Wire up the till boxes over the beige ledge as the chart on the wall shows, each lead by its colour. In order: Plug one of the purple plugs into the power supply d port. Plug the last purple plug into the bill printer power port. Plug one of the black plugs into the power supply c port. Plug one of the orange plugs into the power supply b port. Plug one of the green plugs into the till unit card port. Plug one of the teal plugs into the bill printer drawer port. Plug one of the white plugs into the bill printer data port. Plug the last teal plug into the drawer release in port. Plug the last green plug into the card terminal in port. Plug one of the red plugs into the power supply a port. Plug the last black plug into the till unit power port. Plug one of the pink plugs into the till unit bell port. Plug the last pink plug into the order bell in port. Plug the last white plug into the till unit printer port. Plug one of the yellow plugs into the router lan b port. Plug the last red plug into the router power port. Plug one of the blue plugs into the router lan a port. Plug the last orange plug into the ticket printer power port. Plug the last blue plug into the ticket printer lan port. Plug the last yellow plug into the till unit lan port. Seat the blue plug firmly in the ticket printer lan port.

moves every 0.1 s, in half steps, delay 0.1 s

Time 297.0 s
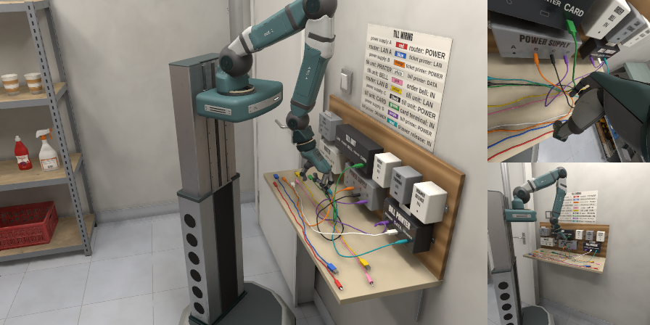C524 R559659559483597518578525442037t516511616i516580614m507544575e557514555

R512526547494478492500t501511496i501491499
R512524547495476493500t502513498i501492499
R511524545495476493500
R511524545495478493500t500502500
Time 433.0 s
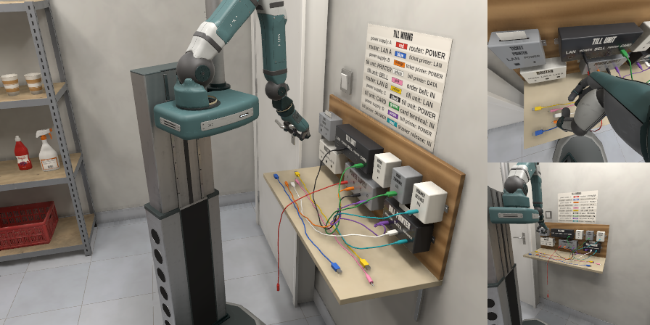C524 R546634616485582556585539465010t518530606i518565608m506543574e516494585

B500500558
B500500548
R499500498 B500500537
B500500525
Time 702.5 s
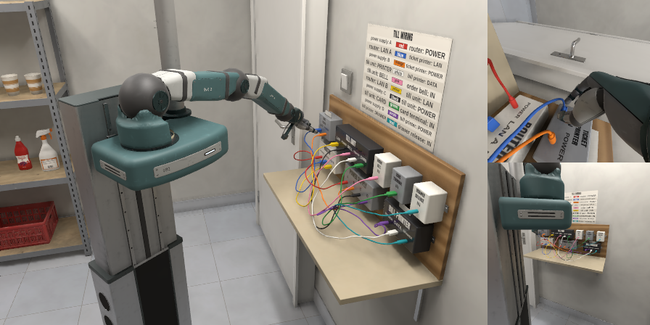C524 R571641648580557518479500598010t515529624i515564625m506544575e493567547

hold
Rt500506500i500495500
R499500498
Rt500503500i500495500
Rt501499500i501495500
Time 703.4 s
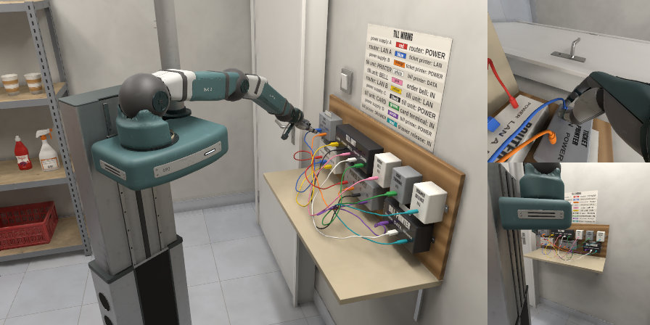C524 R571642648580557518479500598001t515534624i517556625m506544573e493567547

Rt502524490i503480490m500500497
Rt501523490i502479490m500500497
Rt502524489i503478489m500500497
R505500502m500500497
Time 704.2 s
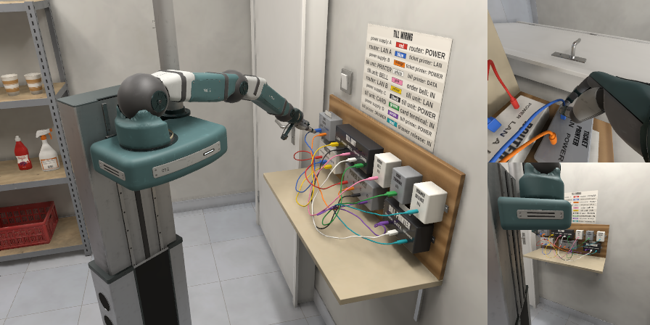C524 R571642648580557518479500598000t516539623i517554624m506544566e493568547

R521498504
R524498505
R526500504
R528500503
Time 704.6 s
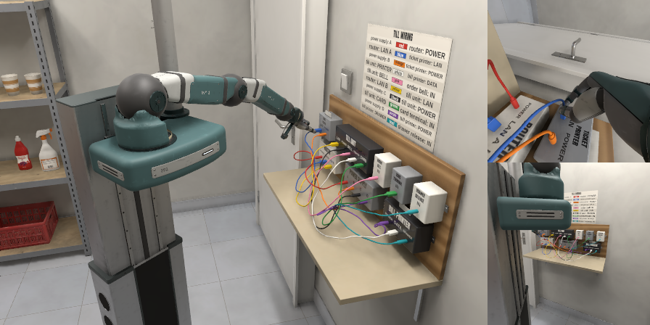C524 R571642648580558517479501598000t517539623i517553624m506544564e492571547

hold
hold
R512500501502500499500i503478489m500501499
R500500500500498500500t501516493i502486493m500500502
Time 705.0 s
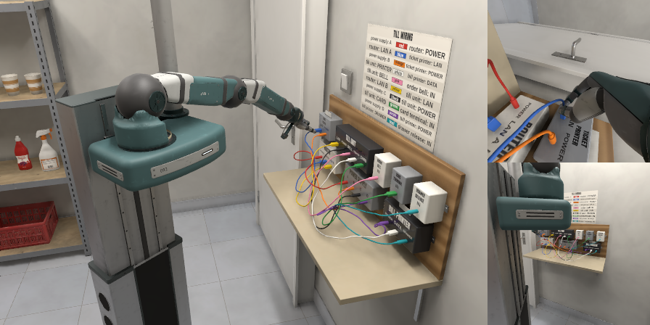C524 R571641648580558517479501598000t517539623i518554624m506545563e493569547

R497502499t499499499i499502499m500497504
R497502499t498487501i498514501m500497508
R498500501t498484501i497515501m500500509
R495498502t499485501i498514501m500502505
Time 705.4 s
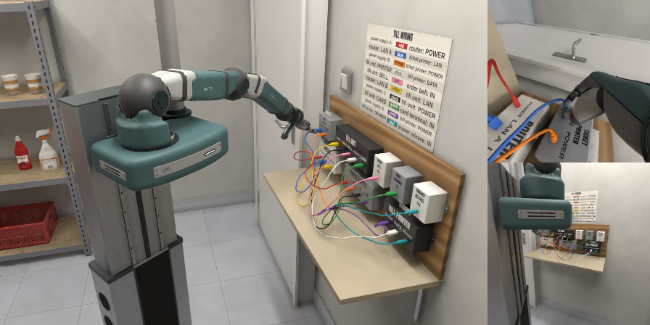C524 R571642648580558517479501598004t516533623i516562625m506542569e493566547

R482490499500498500500t500494501i499505501m500502503
R465478491500496500500
R450466476t500501500i500499500m500500501
R441458461500496500500
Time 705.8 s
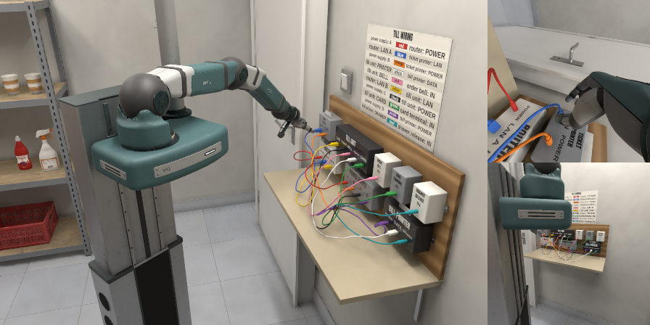C524 R565639647580558519477501597019t515523625i515571626m506544574e492558549

R440454448
R443454440
R448458442498498501500
R453462449
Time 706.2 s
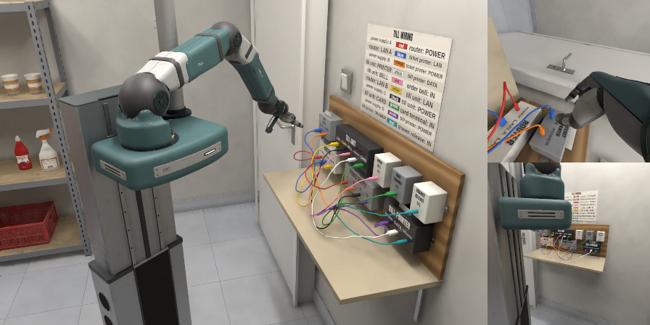C524 R552629636579557521474500597018t515524624i515570625m506544574e488534547

R464470459
R476480471
R489490485500500500500
R498496495
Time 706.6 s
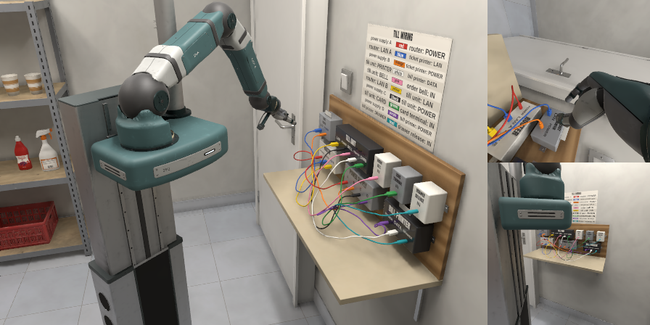C524 R545623628579558521473501596018t515524624i515570625m506544574e485521544

hold
hold
hold
hold
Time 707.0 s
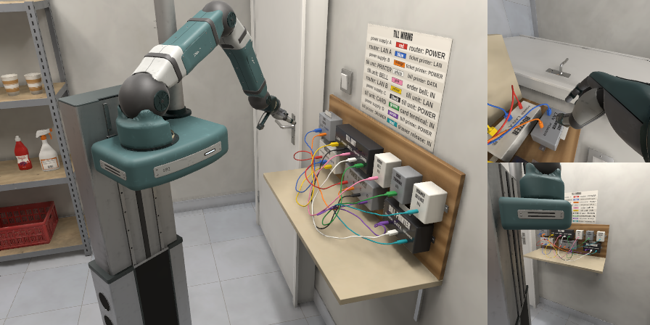C524 R545623628579558521473501596018t515524624i515570625m506544574e485520544

hold
hold
hold
hold
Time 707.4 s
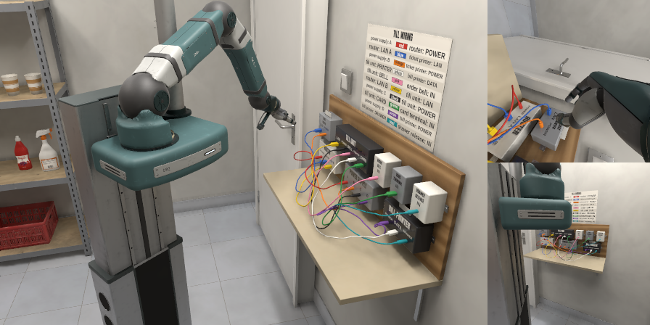C524 R545623628579558521473501596018t515524624i515570625m506544574e485520544

done
